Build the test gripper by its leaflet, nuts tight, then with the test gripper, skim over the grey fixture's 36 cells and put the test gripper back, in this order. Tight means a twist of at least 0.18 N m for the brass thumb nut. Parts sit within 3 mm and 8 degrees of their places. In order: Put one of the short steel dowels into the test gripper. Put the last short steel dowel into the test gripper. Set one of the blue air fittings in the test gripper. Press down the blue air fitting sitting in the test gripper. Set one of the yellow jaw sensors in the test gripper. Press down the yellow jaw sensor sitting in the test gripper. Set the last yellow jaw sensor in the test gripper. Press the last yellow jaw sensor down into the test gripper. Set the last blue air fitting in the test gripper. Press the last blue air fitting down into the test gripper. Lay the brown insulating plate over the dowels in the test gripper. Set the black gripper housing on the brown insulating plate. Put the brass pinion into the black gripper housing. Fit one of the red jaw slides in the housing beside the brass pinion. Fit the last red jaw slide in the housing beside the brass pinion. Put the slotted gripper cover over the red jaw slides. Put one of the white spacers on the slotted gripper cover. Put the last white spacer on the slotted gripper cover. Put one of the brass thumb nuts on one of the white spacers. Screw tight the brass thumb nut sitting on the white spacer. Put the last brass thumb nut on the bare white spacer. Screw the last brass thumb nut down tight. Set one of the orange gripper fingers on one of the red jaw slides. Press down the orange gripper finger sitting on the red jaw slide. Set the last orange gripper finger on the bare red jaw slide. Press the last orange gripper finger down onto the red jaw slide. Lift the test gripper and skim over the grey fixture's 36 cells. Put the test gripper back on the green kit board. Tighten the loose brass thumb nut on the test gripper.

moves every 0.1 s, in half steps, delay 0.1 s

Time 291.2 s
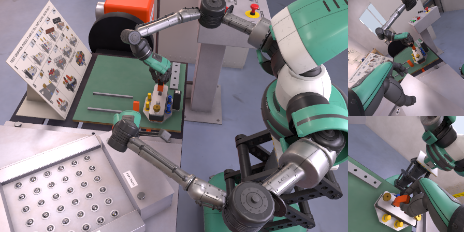C547 R504705487505600499599495491008t516531624i516563625m506545563r490543556l478541551e548650525 L485694410499598520502520402067t515494625i524412626m506412625r490460566l479461559e553659333

R500510500
R500510500
R500512500
R500514500
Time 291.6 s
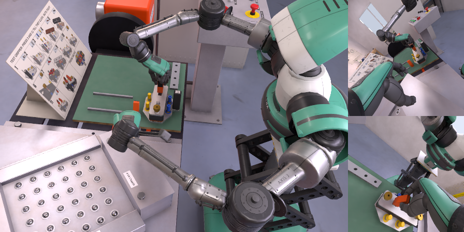C547 R504708487506600499599494491008t516531624i516563625m506545563r490543556l478541551e548651525 L485694410499598520502520402067t515494625i524412626m506412625r490460566l479461559e553659333

R500514500
hold
hold
hold
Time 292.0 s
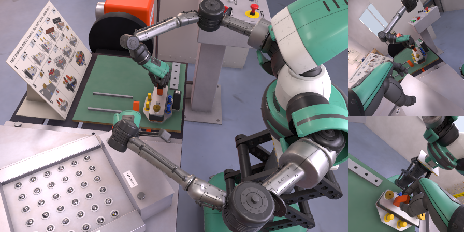C547 R504710487506600499599494491008t516531624i516563625m506545563r490543556l478541551e547652525 L485694410499598520502520402067t515494625i524412626m506412625r490460566l479461559e553659333

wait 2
Rt501508498i501492498
Rt499500500i500499500
Rt500499500i500501500
R500496500t500498500i500501500
R501488499t500498500i500502500
